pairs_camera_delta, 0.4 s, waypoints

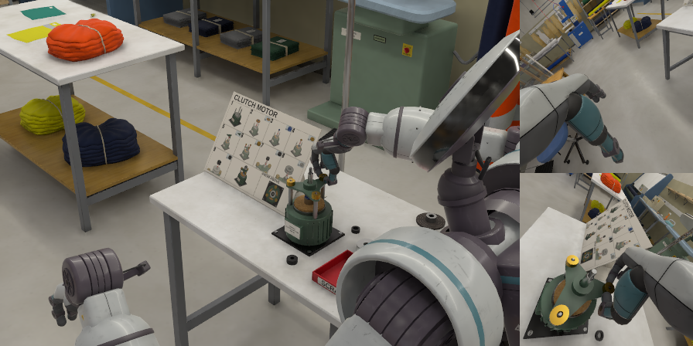R 192 20 1970, 1 87 49, -37 -45 81, 10, tips 24 36 133, 27 78 135, 9 55 79. L -346 318 1311, 0 87 49, 69 36 -63, 119, tips 21 13 152, 30 -130 154, 6 -130 154. Base. Camera 1924, 0 -87 -49

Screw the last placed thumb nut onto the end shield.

R: position x=+0 y=-11 z=-6 rotation rx=+0.1 ry=-6.8 rz=-4.0 grip=+17 thumb thumb_x=+0 thumb_y=-13 thumb_z=+1 index index_x=-2 index_y=+14 index_z=+1 middle middle_x=+0 middle_y=-1 middle_z=+9 | L: position x=+0 y=+0 z=+0 | base forward=+0 left=+0 turn_left=+0.0
